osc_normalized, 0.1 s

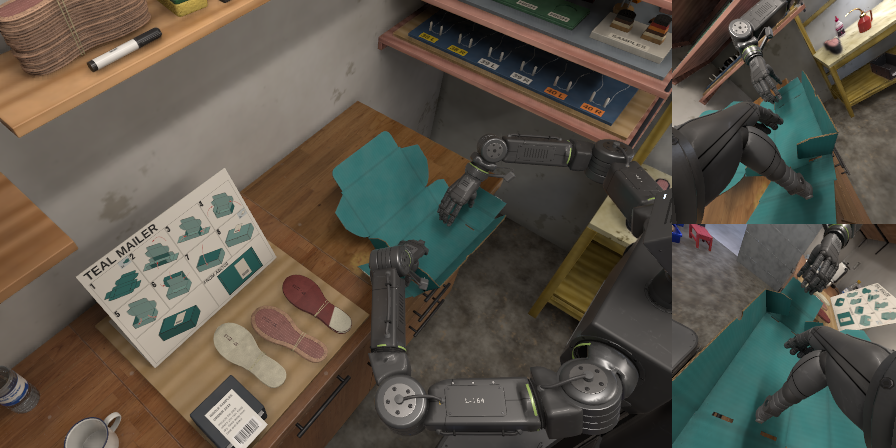R 511 -196 1009, -6 3 -100, 16 99 2, 81, tips 12 -10 103, 18 89 104, 3 88 106, -11 90 102, -24 88 86. L 493 55 1044, -7 -16 -98, -17 97 -15, 81, tips 13 10 103, 17 -89 104, 3 -90 105, -11 -90 102, -24 -88 86. Base. Camera 222 696 2082, 39 -47 -79, -76 -65 1

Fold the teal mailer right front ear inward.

[-0.120, -0.130, -0.007, -0.018, -0.009, -0.077, -1.00, 0.000, 0.000, 0.000, 0.000, 0.000, 0.000, 0.000, 0.000, 0.000, 0.000, 0.000, 0.000, 0.000, 0.000, 0.000, 0.060, -0.133, -0.006, 0.032, -0.016, -0.013, -0.99, 0.000, 0.000, 0.000, 0.000, 0.000, 0.000, 0.000, 0.000, 0.000, 0.000, 0.000, 0.000, 0.000, 0.000, 0.000, 0.000, 0.000, 0.000]
